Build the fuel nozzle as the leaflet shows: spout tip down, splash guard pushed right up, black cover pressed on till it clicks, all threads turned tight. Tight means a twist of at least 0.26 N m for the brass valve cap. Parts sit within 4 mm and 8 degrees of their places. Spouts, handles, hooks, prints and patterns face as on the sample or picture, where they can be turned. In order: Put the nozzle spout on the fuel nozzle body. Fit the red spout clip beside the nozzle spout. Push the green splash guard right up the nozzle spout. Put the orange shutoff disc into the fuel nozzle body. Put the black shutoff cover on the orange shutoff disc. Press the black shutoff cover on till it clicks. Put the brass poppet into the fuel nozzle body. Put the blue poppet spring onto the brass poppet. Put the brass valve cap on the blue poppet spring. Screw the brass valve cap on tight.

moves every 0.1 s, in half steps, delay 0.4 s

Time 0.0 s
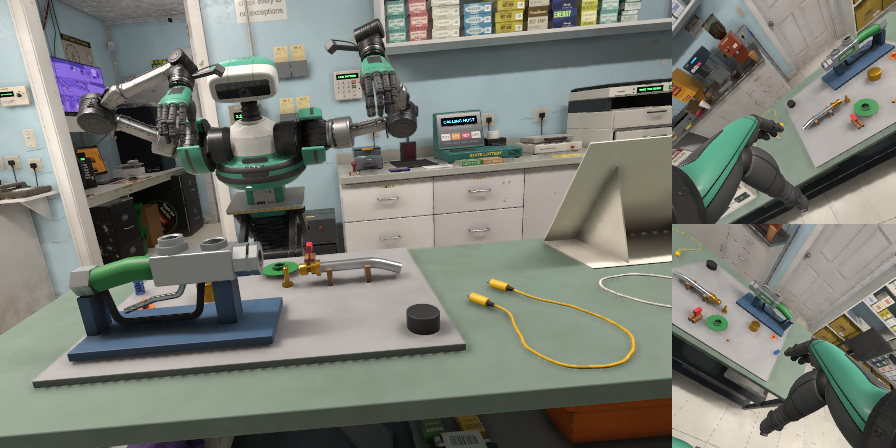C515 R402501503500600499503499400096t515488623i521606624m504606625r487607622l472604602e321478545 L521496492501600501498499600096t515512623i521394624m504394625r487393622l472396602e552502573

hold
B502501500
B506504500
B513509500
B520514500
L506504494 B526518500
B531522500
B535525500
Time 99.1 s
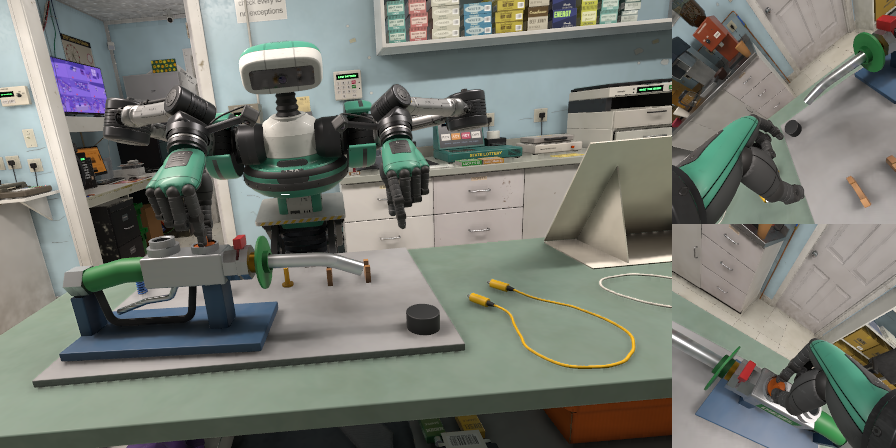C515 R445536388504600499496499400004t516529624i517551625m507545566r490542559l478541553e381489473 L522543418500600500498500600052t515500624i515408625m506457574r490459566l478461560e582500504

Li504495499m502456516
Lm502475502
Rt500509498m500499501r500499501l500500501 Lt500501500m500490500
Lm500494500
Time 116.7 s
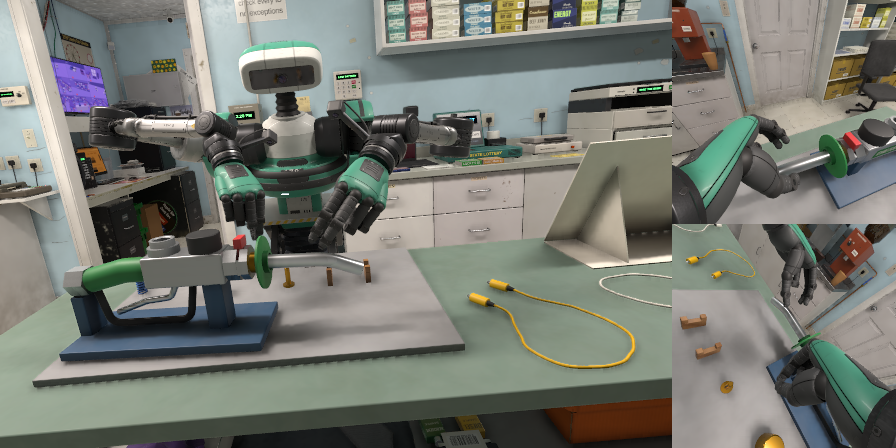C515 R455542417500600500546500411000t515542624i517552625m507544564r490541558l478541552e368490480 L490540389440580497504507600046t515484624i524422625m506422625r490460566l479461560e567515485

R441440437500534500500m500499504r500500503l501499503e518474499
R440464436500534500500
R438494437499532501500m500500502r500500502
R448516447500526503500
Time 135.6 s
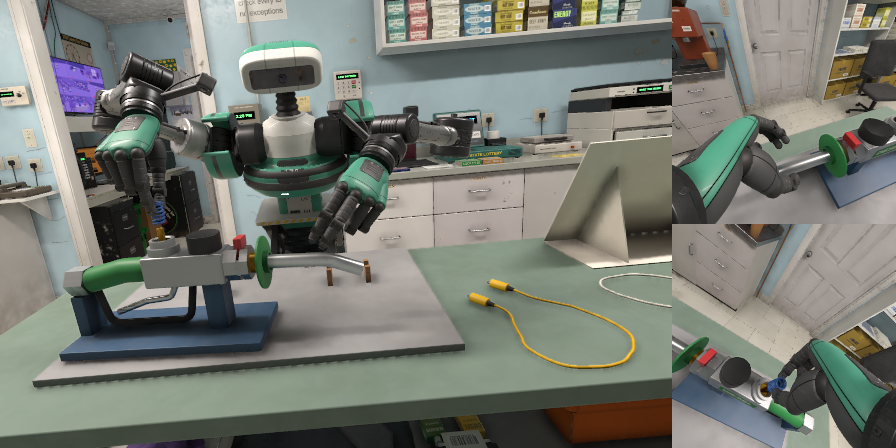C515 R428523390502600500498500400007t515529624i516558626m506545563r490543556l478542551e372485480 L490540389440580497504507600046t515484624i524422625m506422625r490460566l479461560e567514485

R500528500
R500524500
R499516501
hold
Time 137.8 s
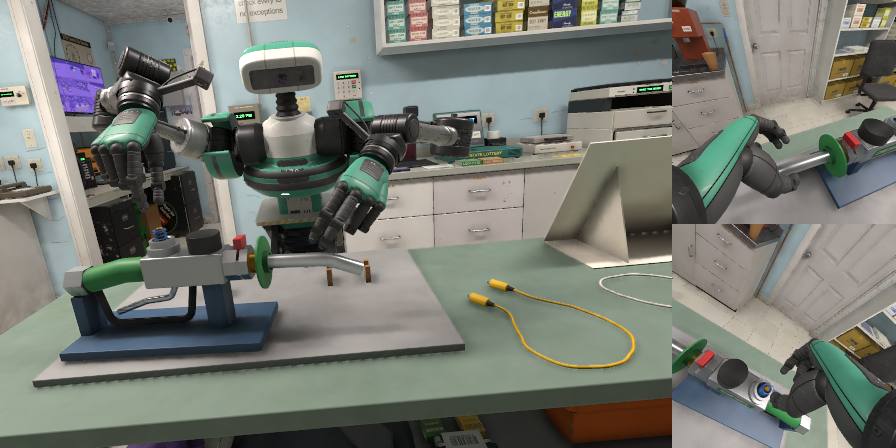C515 R428520389502600500497500400018t515524625i515570626m507544571r490541562l478540556e372484480 L490540389440580497504507600046t515484624i524422625m506422625r490460566l479461560e567514485

Rt500485501i500517501m499504523
Rt500473500i503527500m498527544r500499501l500500501
Rt500470498i507528498m498551544
Rt501478497i508519497m500551526
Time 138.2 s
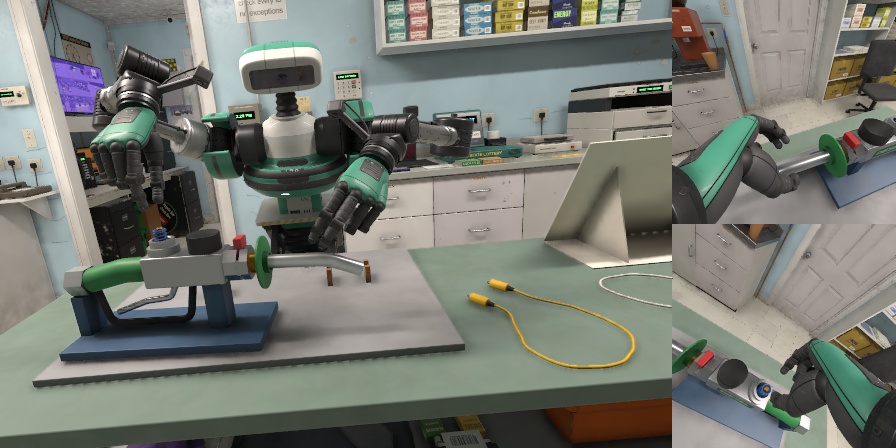C515 R428520389502600500497500400019t515523625i515571626m506544574r490541565l479539558e372484480 L490540389440580497504507600046t515484624i524422625m506422625r490460566l479461560e567514485

Rm503536507
Rt500496499m502517500
hold
hold
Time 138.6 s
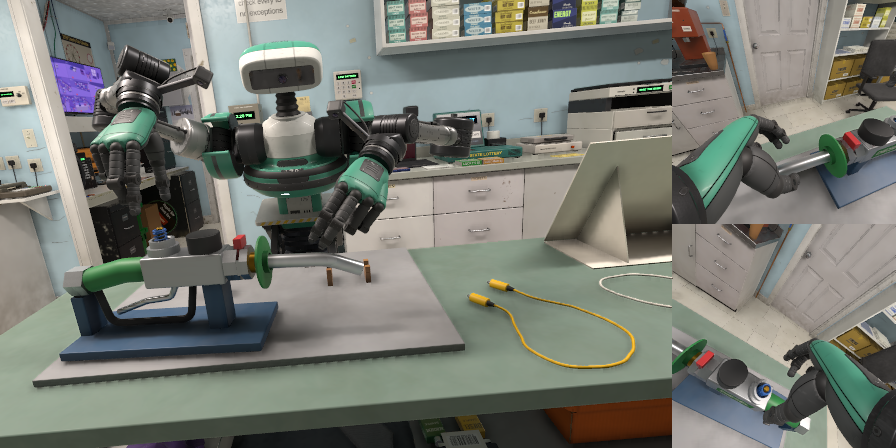C515 R428520389502600500497500400090t515492624i522604625m504589625r490540566l478539559e372484480 L490540389440580497504507600046t515484624i524422625m506422625r490460566l479461560e567514485

R501500521500496500500t500503501i500498500m500497500 L490508499t500498500i500502500m500502500
R502500542500492500500t500508501i500493500m500491500 L482516496500498500500t500495500i500504500m500505500
R502498571500484500500t500511501i500490500m500488500 L475524497i500504500
R503502589500480500500t500511500m500489500e443502545 L475524497500498500500t500496500i500504500m500505500
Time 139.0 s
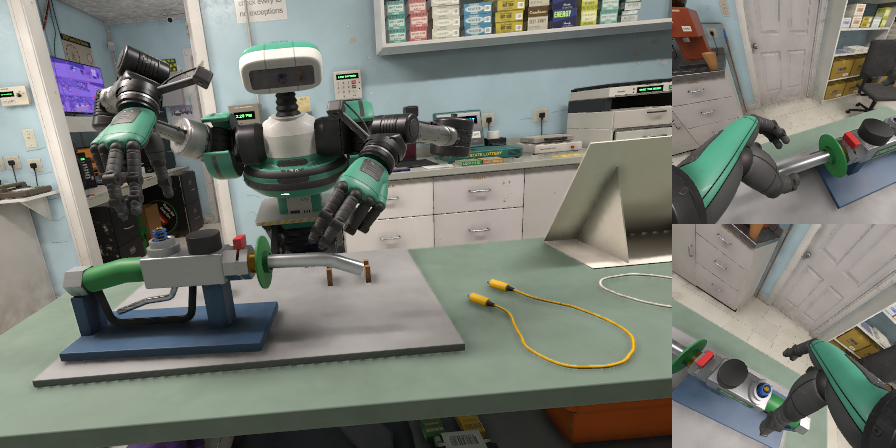C515 R428520389502600500497500400096t515487623i523603625m506606625r490540566l478539559e372484480 L490540389440580497504507600046t515484624i524422625m506422625r490460566l479461560e567514485

R503522598500474500500t500505500i500498499m500495500e439510549 L479524498t500496500i500504500m500505500
R503548592501472501500t500502500e443522545 L483520500t500496500i500504500m500505500
R504574575501470501500t500502500i500499500m500499500e453534535 Lt500496500i500504500m500505500
R502594557501470501500e462542527 Lt500496500i500504500m500505500
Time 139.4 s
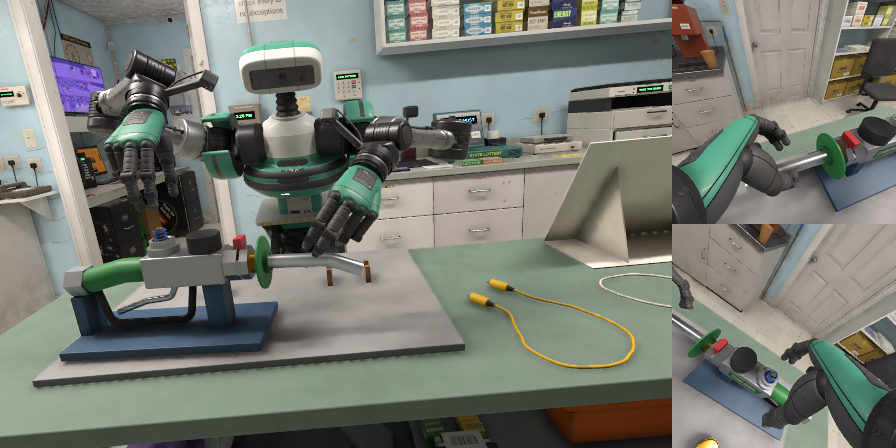C515 R428520402502600500507500400079t515499624i523592626m506594625r490540566l478539559e364484486 L486545388440580497503507600037t515479624i524427625m506428625r490460566l479461560e564516484

R502606540501472501500e470544518 L501500499t500496500i500504500m500505500
R501606533500476500500e476538515 Lt500496500i500504500m500505500
R501602530500478500500 Lt499500500i500504500m500505500
R501592527500478500500 Lt500501500i500504500m500505500
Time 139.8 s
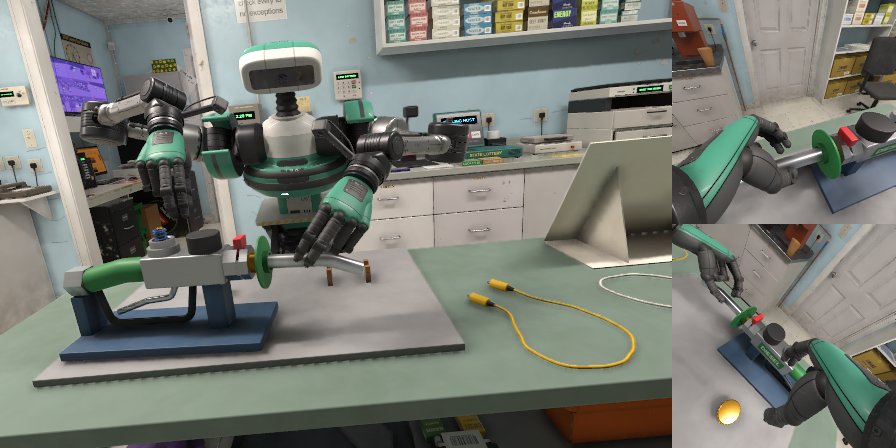C515 R429534417501600500527500404074t515502624i523591625m506592625r490540566l478539559e354491493 L484547388440580496503507600026t515474624i524432625m506434625r490460566l479461560e563517483

R501572518500482500500 Li500504500m500505500
R500548511500488500500 Li500504500m500505500
R500522506 Li500504500m500499500
Li500504500
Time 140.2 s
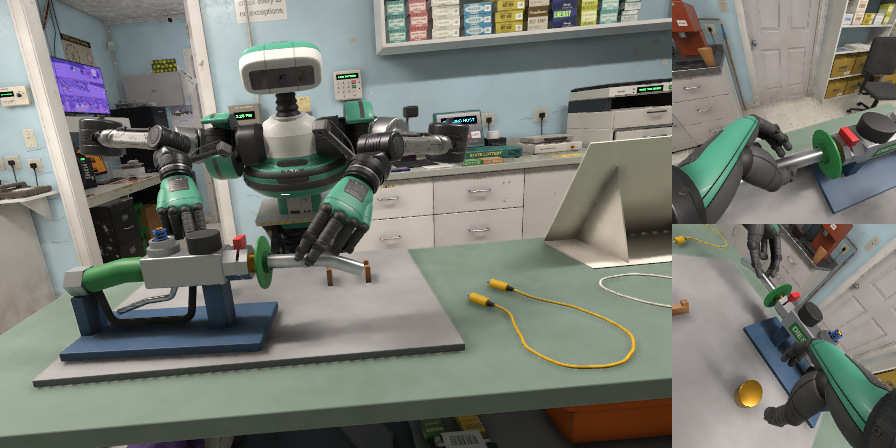C515 R429555423500600500542500409073t515503624i523591625m506591625r490540566l478539559e350498496 L484547388440580496503507600020t515473625i524437625m506440625r490460566l479461560e563517483

L499500501i500505500m500499500
Li500505500
Li500505500
Rt500502500m500499500 Lt500496500i500501500m500502500
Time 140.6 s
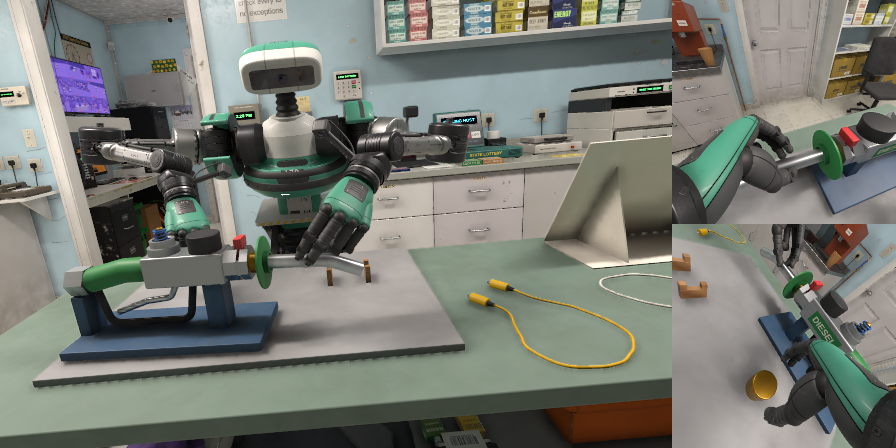C515 R429561425500600500547500412073t515503624i523591625m506591625r490540566l478539559e349501496 L484547388440580496503507600018t515474625i524442625m506441625r490460566l479461560e563517483

R504508504t500506500i501496500m500495500 Lt500492498i499501499m500503498r500500499l500500499
R511520511 Lr500500497l500500497
R513530513t500505500i500496500m500495500 Lt500493498i500501499m500504498
R511534509t500505500i500495500m500495500 Li500501500m499505499r500500497l501500497
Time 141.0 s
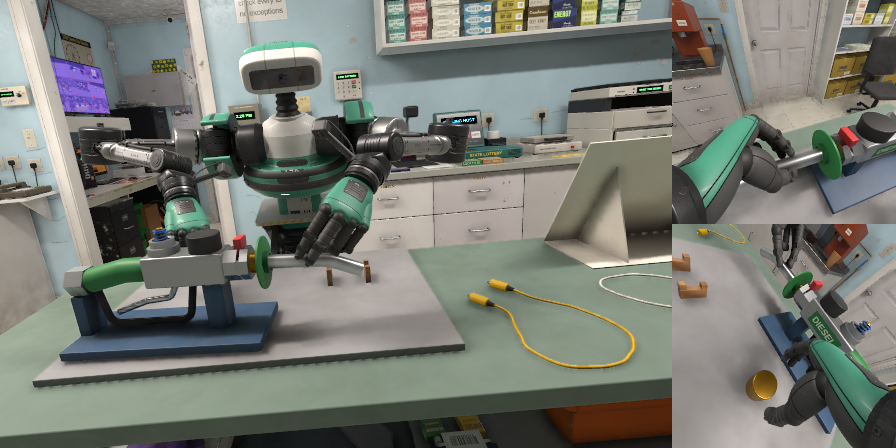C515 R429561425500600500547500412073t515503624i523591625m506591625r490540566l478539559e349501496 L483547388440580496503507600014t515474625i524447625m506442626r490460566l479461560e563517483

R506534503t500505500i500495500m500495500 Lt500495500r500500497
R501530501t500505500i500495500m500495500 Lr500500497l501499498
R499520501t500504500i500495500m500495500 Lt500495499i500501500m500505498l500499498
Rt500504500i500495500m500495500 Lt500494498r500499498
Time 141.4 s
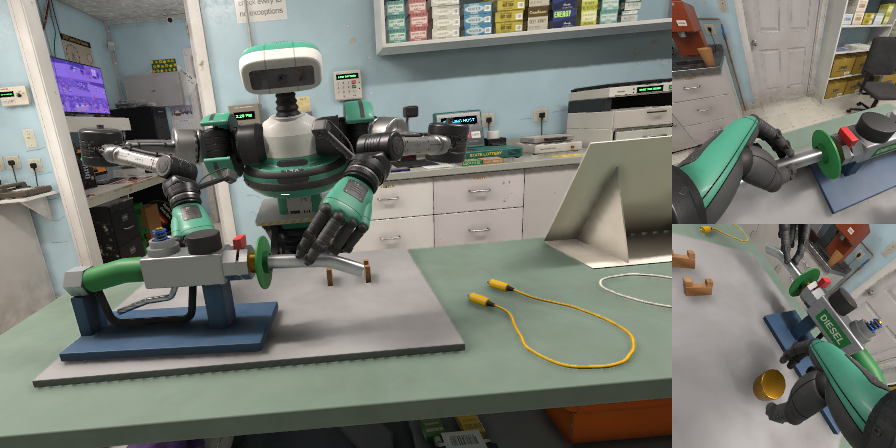C515 R431566427500600500547500412060t515510624i524586625m506585625r490540566l478539559e349502495 L483547388440580496503507600010t516470624i523448624m507442625r490460563l479461557e563517483

Rt500504500i500495500m500495500 Lr500499498l500499498
R500500500t500504500i500495500m500495500 Lt499493498i500502499m500507497
Rt500504500i500495500m500495500 Lt499494499r500499499
Rt500499500i500498500m501500500
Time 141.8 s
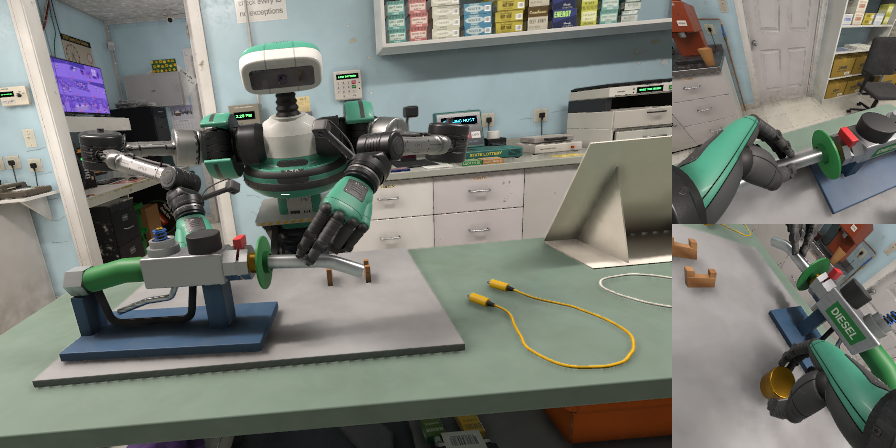C515 R431571427500600500547500412048t515515624i524579625m506578625r490540566l478539559e350504495 L484547388440580496503507600009t516469624i523449625m506442626r490460560l479460554e563517483

Rt500508499i499497499m500497499r500500499
Rt501519496i499492498m500492497r500500497l501500498 Ll500500501
Rt502529493i499487497m499487496
Ri499486497m500487496r500500497l501500497 Lr500500501
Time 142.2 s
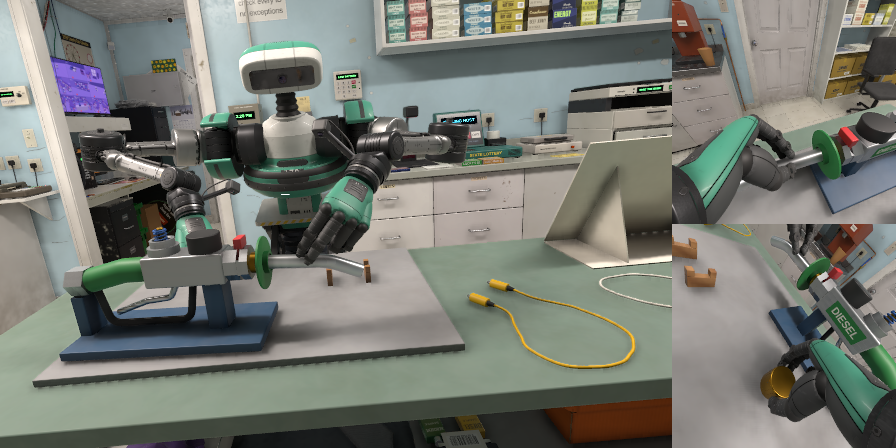C515 R431571427500600500547500412043t515516624i524575626m506574626r490540566l478539559e350504495 L484547388440580496503507600007t516469624i523451624m507443626r490459559l479459553e563517483

Rt503528493i498485497m500485496r500500497
Rr500500497l501500498
Rr500500497l500500498
R500494500
R500488500t502529492m500487496r500501497l500500498
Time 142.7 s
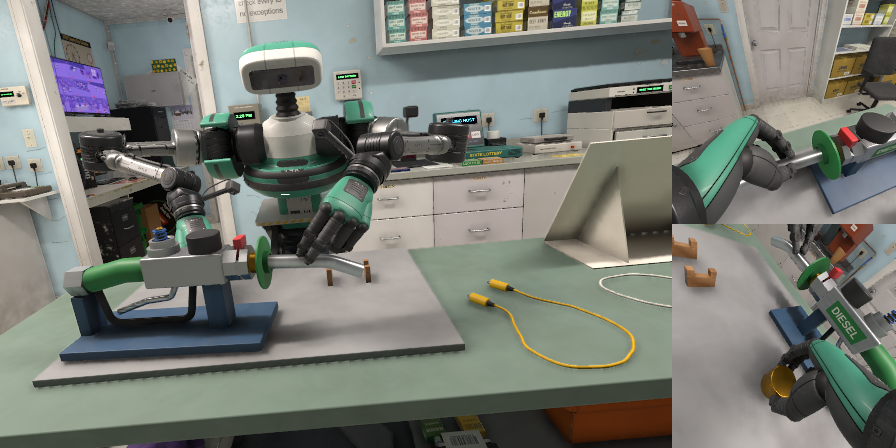C515 R431571427500600500547500412039t515519624i524574625m506574625r490540563l479539557e350504495 L484547388440580496503507600007t516469624i523451624m507443626r490458559l478459554e563517483

R501474499e501482501
R500462497500498500500r500501498l500501498e499482504
R500442489499492501500e497478506
R497428477500482500500e500482503
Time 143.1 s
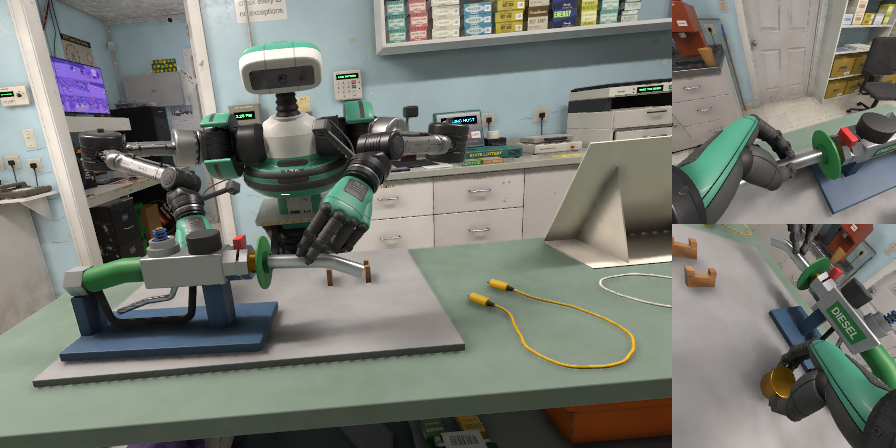C515 R431570427500600500547500412039t515519624i524574625m506573625r490540559l479539554e350504495 L484547388440580496503507600007t516469624i523451624m507443626r490459559l478459554e563517483

R497412463500472500500r500501499l500501499e506478497
R496408453500464500500e516474487
R496406448500460500500
R496406445500458500500t503529492r499502499l500501499
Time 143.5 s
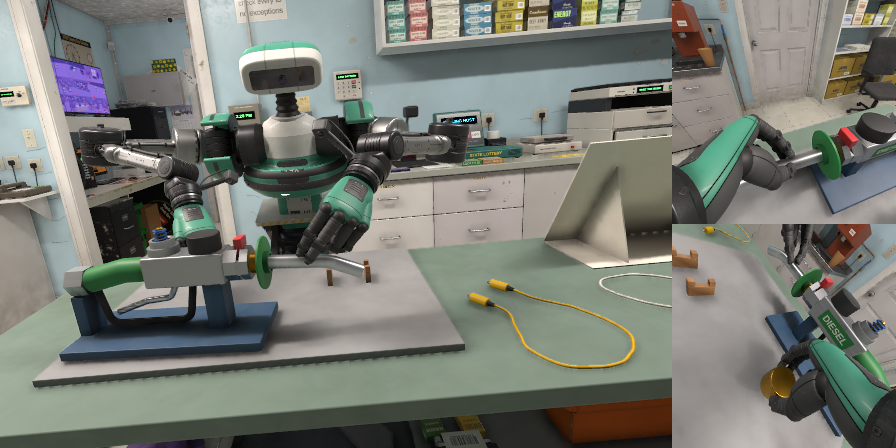C515 R431562426500600500550500414039t515519624i524574625m506573625r490541557l478540552e350500495 L484547388440580496503507600006t516469624i523451624m507444625r490459559l478459554e563517483

R495412446500456500500 Lt500494498m499503499
R495408443499456499500 Lt500495499
R495410441500456500500
R493412436500454500500
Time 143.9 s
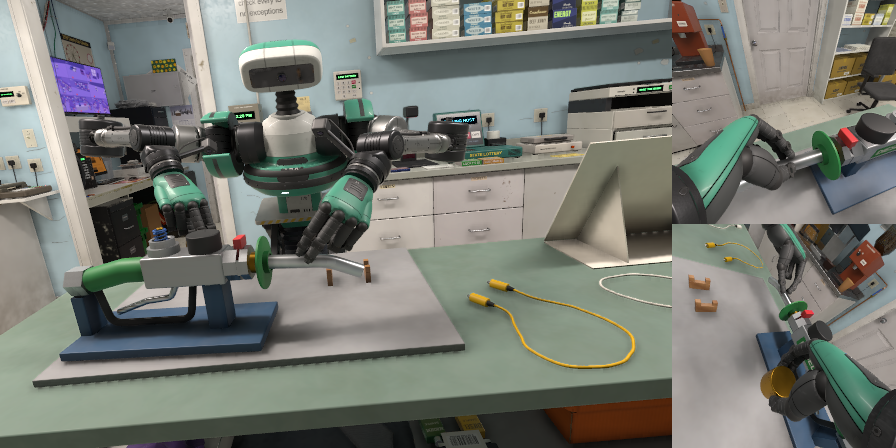C515 R430543416500600500570500429039t515519624i524574625m506573625r490542556l478541551e354495491 L483547388440580496503507600004t516467624i523451624m507445625r490459560l478459554e563516483

R493438433500456500500
R493472433499460499500
R493500439497466500500
R495514452497474500500
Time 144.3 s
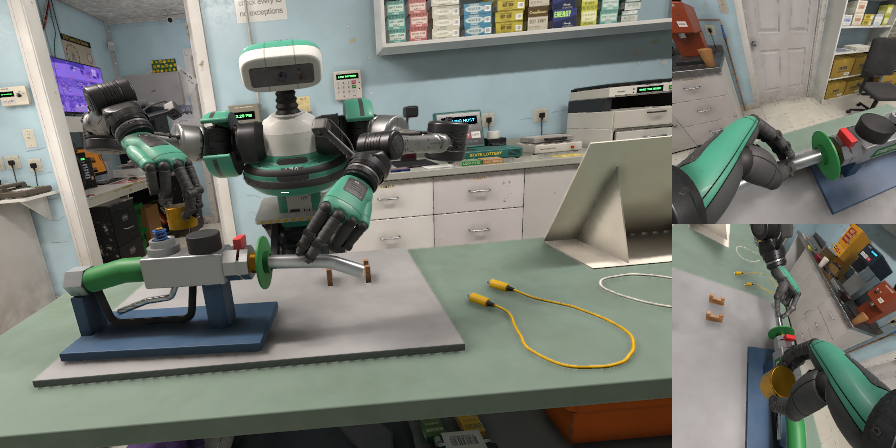C515 R430525405500600501588501453039t515519624i524574625m506573625r490543556l478542551e366493481 L483547388440580496503507600004t516466624i523451624m506445625r490459560l478459554e563516483

R496518467499484501500
hold
hold
hold
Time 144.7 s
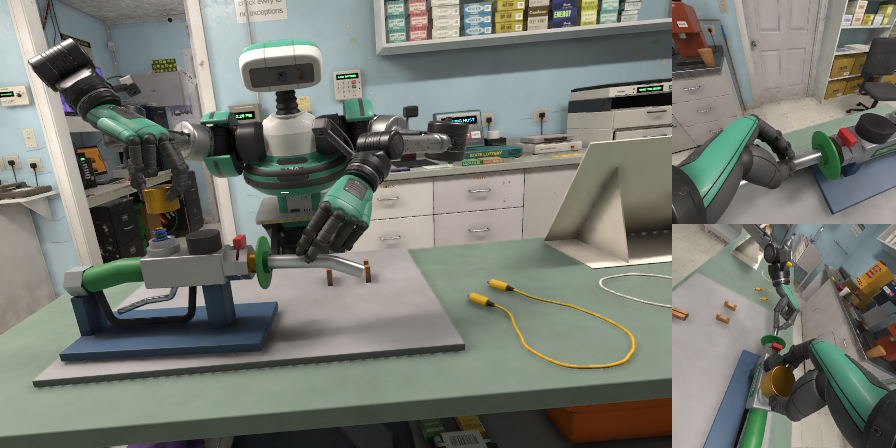C515 R429519393500600500598500479039t515519624i524574625m506573625r490543556l478542551e385493471 L483547388440580496503507600004t516466624i523451624m506445625r490459560l478459554e563516483

hold
hold
R497500497
hold
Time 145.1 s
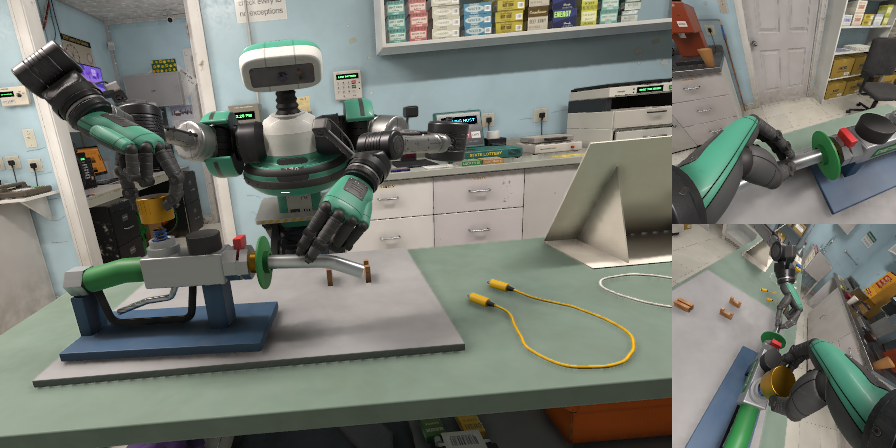C515 R429521390500600500599500484039t515519624i524574625m506573625r490543556l478542551e389493469 L483547388440580496503507600004t516466624i523451624m506445625r490459560l478459554e563516483

Lt498495499
hold
hold
L500504500t499497499m500503499
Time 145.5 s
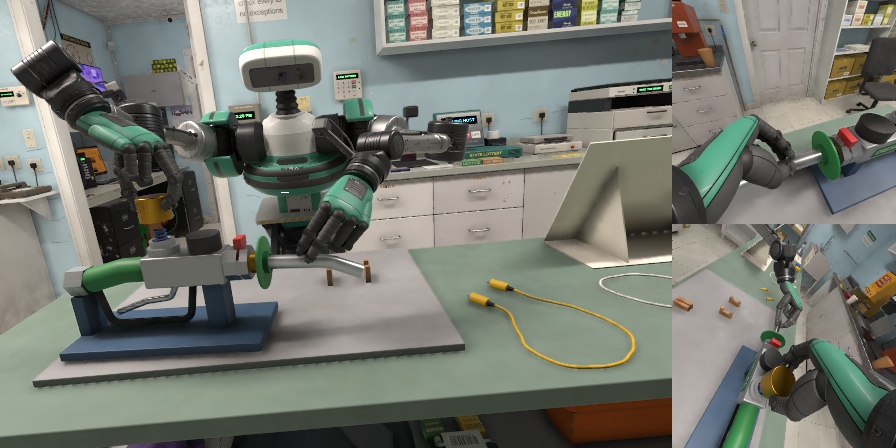C515 R428521390500600500599500484039t515519624i524574625m506573625r490543556l478542551e390493469 L483547388440580496503507600004t516466624i523451624m506445625r490459560l478459554e563516483

Lt500499500m500501500
L500502500t500501500i500499500m500499500
L500500500t500502500i500498500m500498500
Lt500503500i500497500m500498500
Lt500503500i500497500m500497500
L500500500t499508500i501488501m500491500r500500502l500500502
L500502500t499515500i501482502m500486500r500501504l500502503
L500504503t499514500i501482501m500487500r500501505
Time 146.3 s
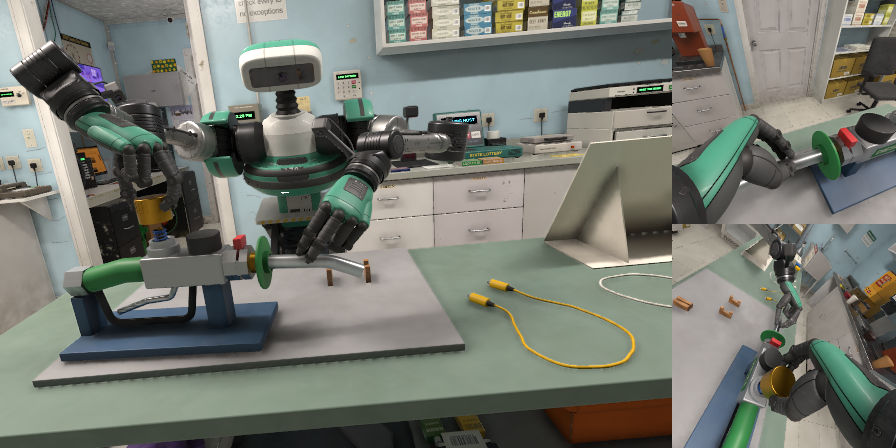C515 R428522389500600500599500484039t515519624i524574625m506573625r490543556l478542551e390493469 L483547388440580496503507600007t516468624i523449624m506443625r490459560l478459554e563516483

L499506504t500506500r500501503l501501503
L497508506t500499500i500495500r500500502
L497510506
L497508506r500500501l500500501
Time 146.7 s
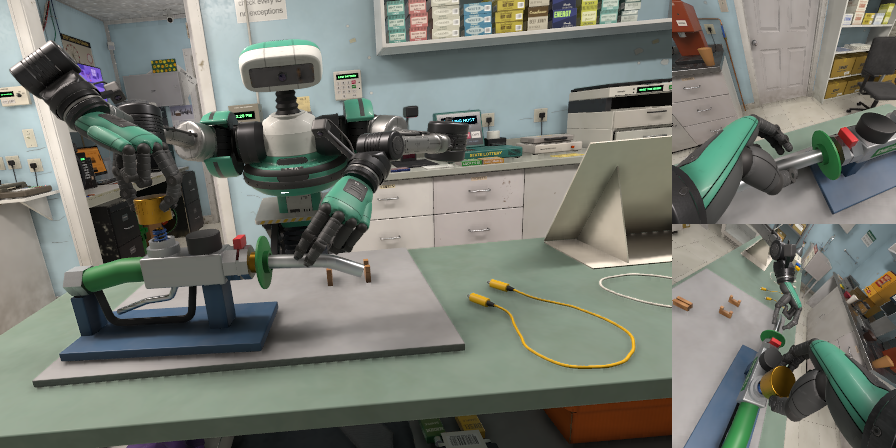C515 R428521389500600500599500484039t515519624i524574625m506573625r490543556l478542551e390493469 L483547388440580496503507600036t515481624i524432625m506429625r490460563l478461556e563516483

L499506504l500500501
hold
hold
hold
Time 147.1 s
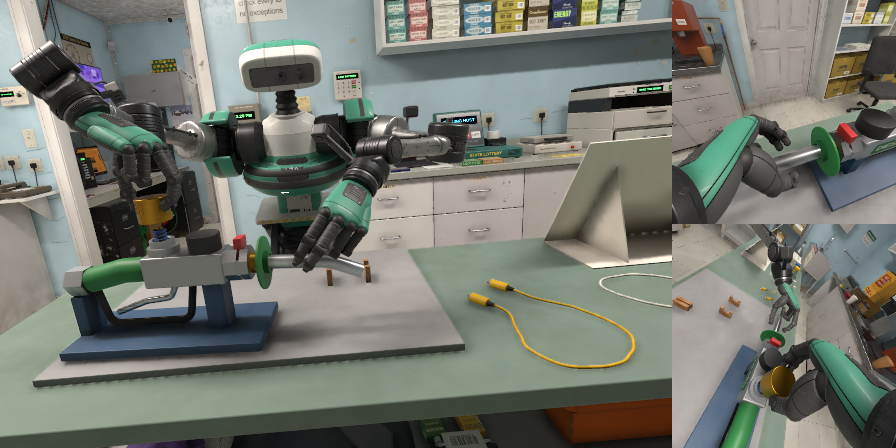C515 R428521389500600500599500484039t515519624i524574625m506573625r490543556l478542551e390493469 L483549389441580496503507600039t515481624i524427625m506426625r491460565l479461559e563517483

Lt500495500i500505500m500505500
hold
Lt500495500i500505500m500505500
Lt500496500i500505500m500505500
Lt500496500i500505500m500505500
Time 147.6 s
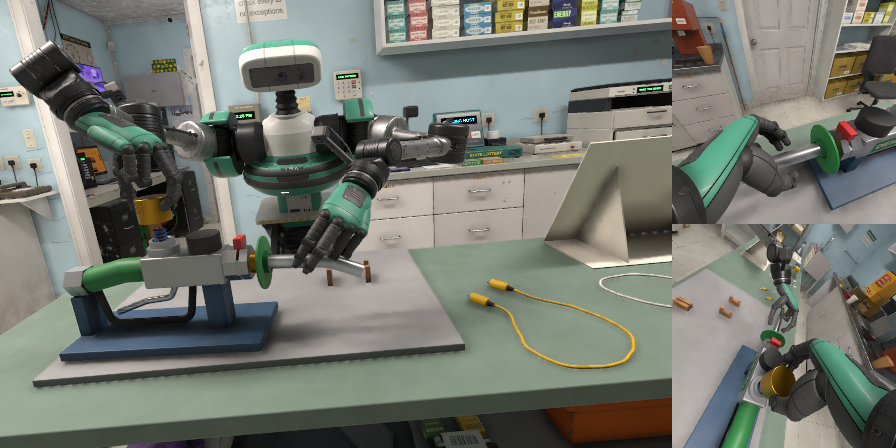C515 R428522389500600500599500484039t515519624i524574625m506573625r490543556l478542551e390493469 L483550389440580496503507600037t515479624i524428625m506428625r491460566l479461559e563517484

Lt500496500i500505500m500505500
Lt499496500i500505500m500505500
Lt499496500i500505500m500505500
Lt500499500i499501500m500501500
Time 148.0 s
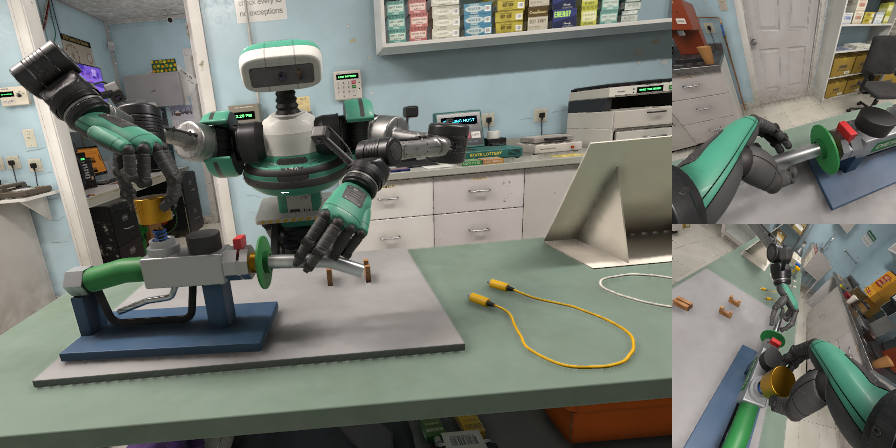C515 R428522389500600500599500484039t515519624i524574625m506573625r490543556l478542551e390493469 L483550389440580496503507600024t516473624i524435625m506435625r491460566l479461559e563517484

Lt501487496i498505498m500506497r500500499l500500499
Lt503474490i498511495m499511494r500500497l500500497
Lt504466485i498516494m499516492
Li498516494r500500497l501499497
Li497517494m499517492r499500497
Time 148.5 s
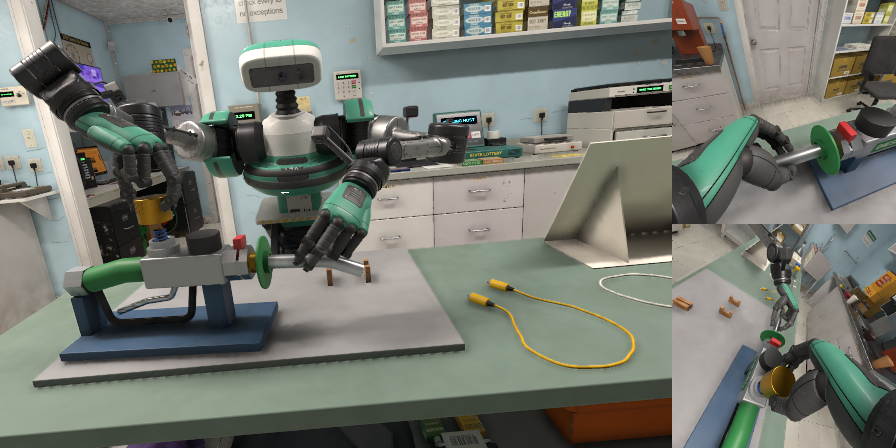C515 R428522389500600500599500484039t515519624i524574625m506573625r490543556l478542551e390493469 L483550389440580496503507600017t515471624i523439625m507438626r491460566l479461559e563517484

Ll501499498
Lr500500497l500500498
hold
Lr500499497l500500498
hold
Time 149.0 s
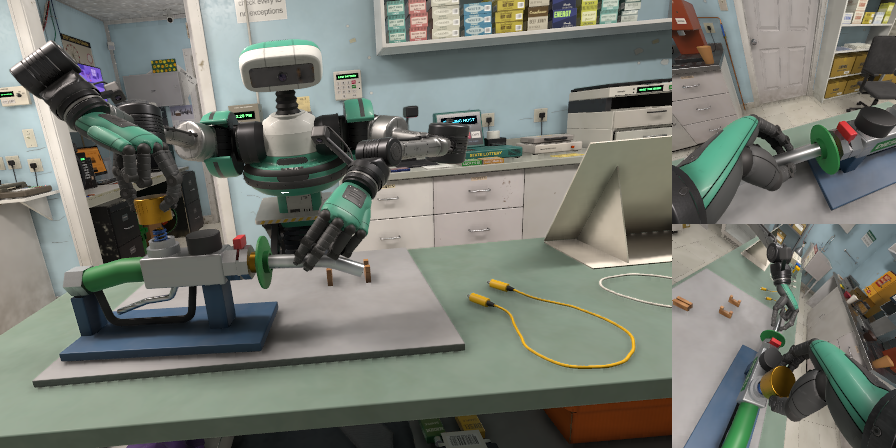C515 R428522389500600500599500484039t515519624i524574625m506573625r490543556l478542551e390493469 L483550389440580496503507600015t516469624i524440625m507439625r490460560l479460554e563517484

hold
Lr500499499l500499499
hold
hold
Lr499499499l500499499
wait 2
R503506503500500503500
R503516506497500506500
R503524506
R501526504
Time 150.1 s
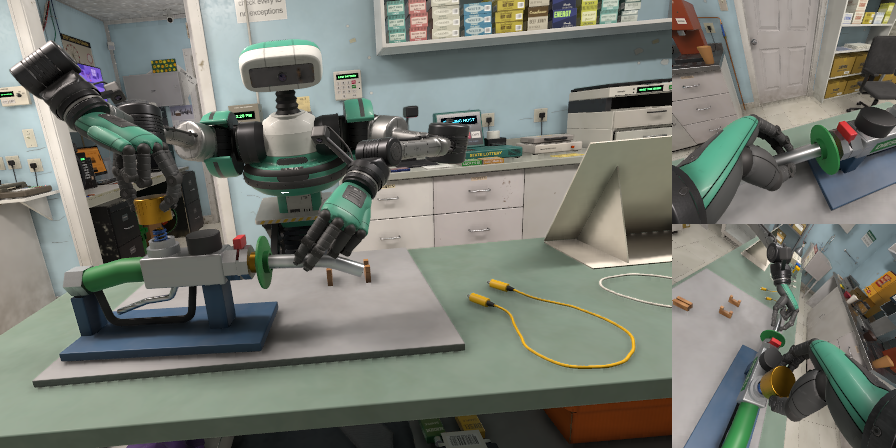C515 R428522389500600500599500484039t515519624i524574625m506573625r490543556l478542551e390493469 L483550389440580496503507600015t516469624i524440625m507439625r490458556l478458551e563517484

R500524503
R500520500
R500516500e493502501
R500514500500504500500
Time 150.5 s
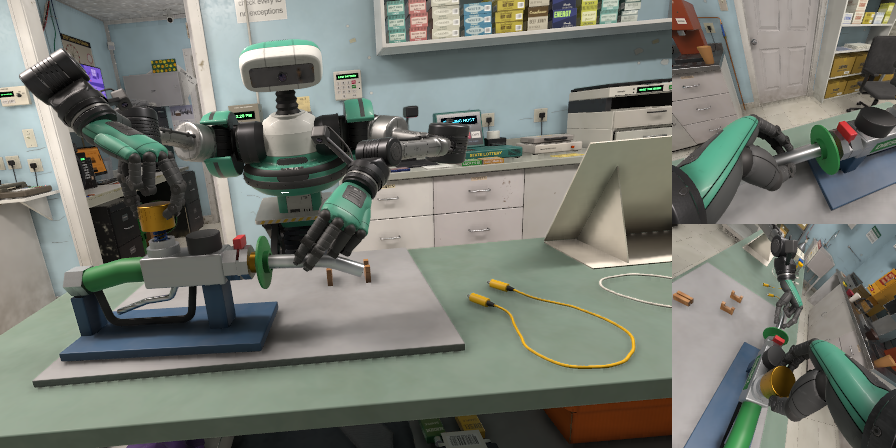C515 R429526390497600499599503484039t515519624i524574625m506573625r490543556l478542551e386495470 L483550389440580496503507600015t516469624i524440625m507439625r490458556l478458551e563517484

R500508500500530500500
R500500500500562500500
R500502500500590500500e426474542
R500502500501604501500
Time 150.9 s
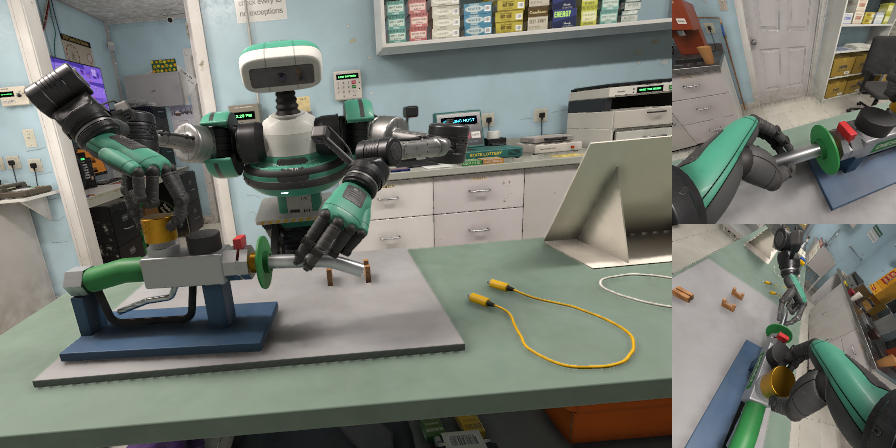C515 R428530390497600499598502483039t515519624i524574625m506573625r490543556l478542551e384496470 L483550389440580496503507600015t516469624i524440625m507439625r490458556l478458551e564518483

R501502499501610501500
R501502499500610500500e494446523
R501502499500610500500
R501502499501612501500i499487498
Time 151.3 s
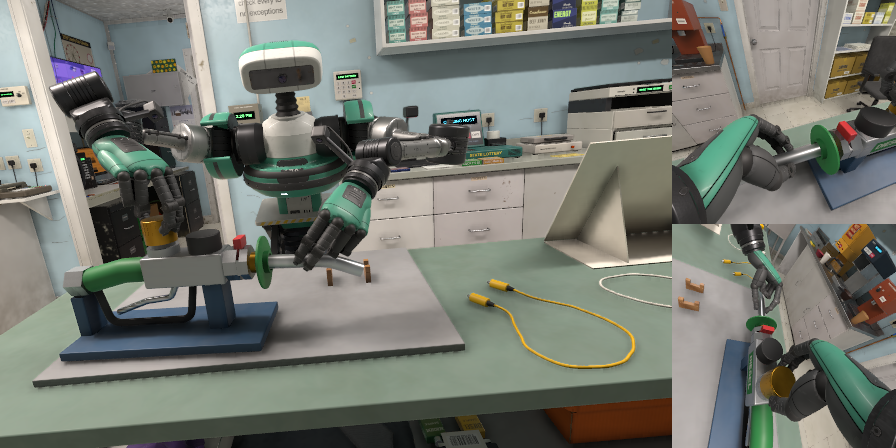C515 R428530390497600500575503434039t515519624i524573625m506573625r490543556l478542551e371492477 L483550389440580496503507600015t516469624i524440625m507439625r490458556l478458551e564518483

R501502499501614501500e565454484
R500502497501616501500
R500502497503616503500e599476470
R500502497503616503500
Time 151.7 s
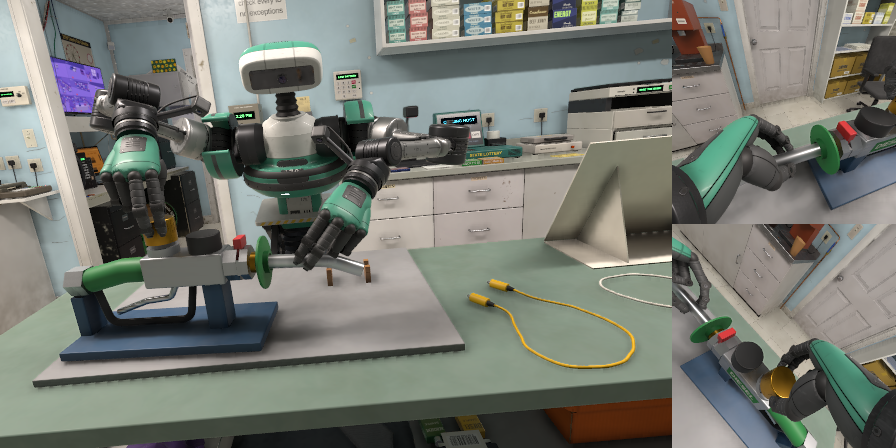C515 R428530390498600502508502400039t514519624i524573625m506573625r490543556l478542551e373482480 L483550389440580496503507600015t516469624i524440625m507439625r490458556l478458551e564518483

R499502499503614503500
R499502499504612501500e622534464
R499502499504600501500
R499502499501584501500t507531491i498489497m499488496
